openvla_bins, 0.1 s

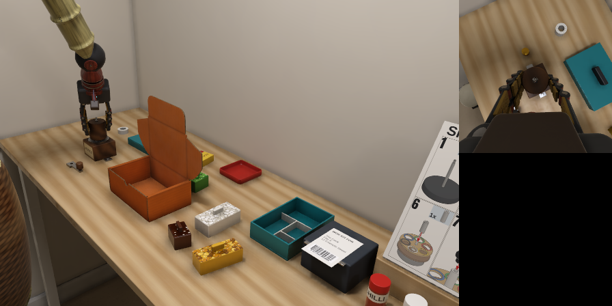R -437 -90 1384, -16 65 74, 94 -11 31, 55. Base. Camera 625, 2 -90 -43

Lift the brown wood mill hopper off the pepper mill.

128 118 123 128 128 128 88 128 128 128
